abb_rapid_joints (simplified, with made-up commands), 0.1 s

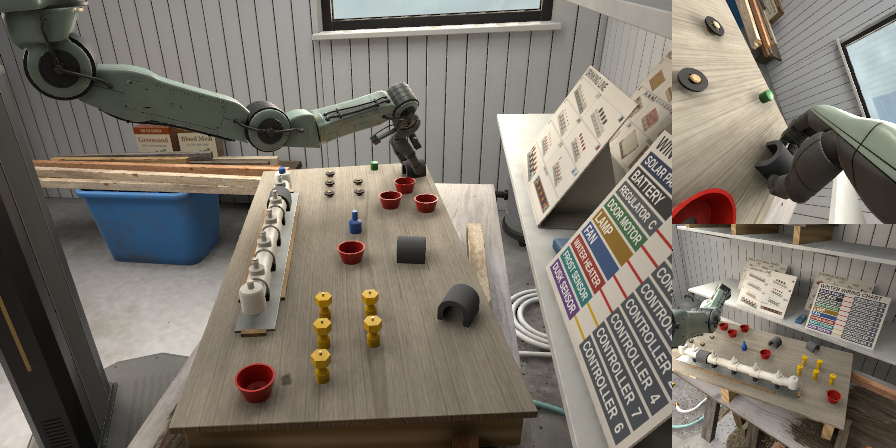R joints -7 59 39 35 -72 -93, 865 210 752, 41 0 -91, 3 100 1, 45, tips 20 24 148, 30 88 150, 8 87 149, -13 49 73. Torso joints 424. Base. Camera 347 -1098 1264, 19 88 -44, 97 -24 -7
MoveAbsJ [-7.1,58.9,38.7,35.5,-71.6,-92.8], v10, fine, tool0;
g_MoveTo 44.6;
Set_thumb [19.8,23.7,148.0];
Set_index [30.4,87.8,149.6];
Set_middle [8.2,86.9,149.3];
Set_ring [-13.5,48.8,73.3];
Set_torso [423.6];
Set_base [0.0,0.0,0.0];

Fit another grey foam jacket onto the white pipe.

g_MoveTo 27.8;
Set_thumb [19.8,35.7,147.0];
Set_index [29.8,81.3,148.7];
Set_middle [8.0,81.4,147.7];
Set_ring [-13.5,49.8,70.3];
Set_base [0.1,0.0,0.0];
